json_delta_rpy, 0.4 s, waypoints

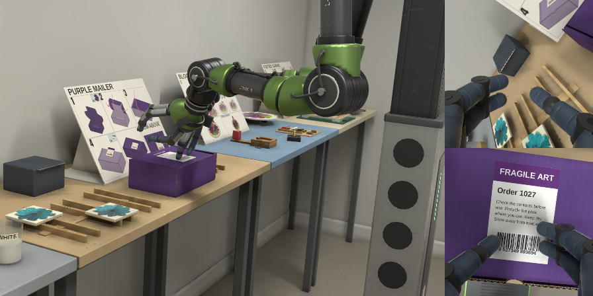R 533 -75 103, 34 0 -94, 20 -98 7, 40, tips 0 -29 146, 12 27 147, -12 29 147. L 521 133 193, 88 7 -48, -40 -45 -80, 23, tips 0 21 145, 12 -20 146, -12 -20 147. Base. Camera -290 1416 491, 41 -88 -21, -90 -44 6

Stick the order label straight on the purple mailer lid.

{"right": {"position": {"x": -11.0, "y": -10.6, "z": 23.3}, "rotation": {"roll": 0.2, "pitch": -0.2, "yaw": -0.3}, "thumb": {"thumb_x": 0.0, "thumb_y": -0.6, "thumb_z": 0.4}, "index": {"index_x": 0.0, "index_y": -0.1, "index_z": 0.1}, "middle": {"middle_x": 0.0, "middle_y": -0.7, "middle_z": 0.2}}, "left": {"position": {"x": 0.4, "y": -0.3, "z": -0.1}, "thumb": {"thumb_x": 0.0, "thumb_y": -0.2, "thumb_z": 0.2}, "index": {"index_x": 0.0, "index_y": 0.3, "index_z": 0.1}, "middle": {"middle_x": 0.0, "middle_y": 0.1, "middle_z": 0.1}}, "base": {"forward": 0.0, "left": -0.1, "turn_left": 0.0}}
